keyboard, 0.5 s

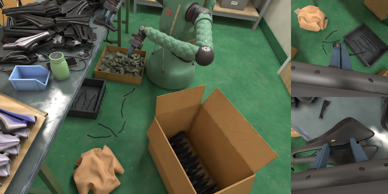R -242 740 1450, -48 78 -41, -67 -2 74, 50. L -45 887 1236, -53 67 -52, -62 11 78, 2. Camera 1506, 7 73 68, 100 -9 0

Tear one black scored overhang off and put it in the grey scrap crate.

L> a1 x2
